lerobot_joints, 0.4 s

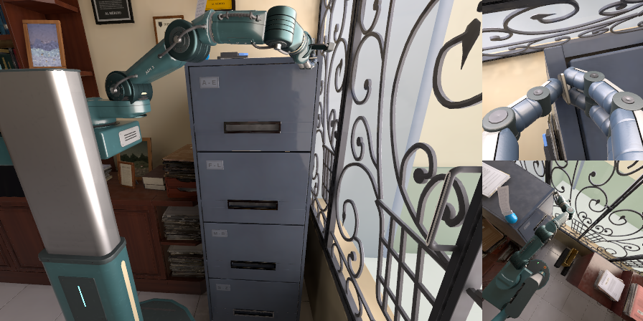R joints 90 12 54 41 80 72 93, 152 -685 1423, 85 -49 -19, -13 16 -98, 0, tips 0 -7 121, 10 7 122, -10 9 123. Torso joints 927. Camera -601 -536 1357, 94 9 -33, 9 -100 -2
{"j1.pos": 90.5, "j2.pos": 12.5, "j3.pos": 54.2, "j4.pos": 40.7, "j5.pos": 79.9, "j6.pos": 72.3, "j7.pos": 92.6, "grip.pos": 0, "thumb_x.pos": 0.0, "thumb_y.pos": -6.5, "thumb_z.pos": 121.4, "index_x.pos": 9.7, "index_y.pos": 7.0, "index_z.pos": 122.4, "middle_x.pos": -9.7, "middle_y.pos": 8.9, "middle_z.pos": 123.0, "t1.pos": 927.0}

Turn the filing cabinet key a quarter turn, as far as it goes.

{"j1.pos": 92.4, "j2.pos": 15.5, "j3.pos": 52.5, "j4.pos": 44.2, "j5.pos": 80.2, "j6.pos": 76.7, "j7.pos": 89.9, "grip.pos": 25, "thumb_x.pos": 0.0, "thumb_y.pos": -21.9, "thumb_z.pos": 122.2, "index_x.pos": 9.7, "index_y.pos": 22.4, "index_z.pos": 123.0, "middle_x.pos": -9.7, "middle_y.pos": 23.4, "middle_z.pos": 123.1, "t1.pos": 927.1}
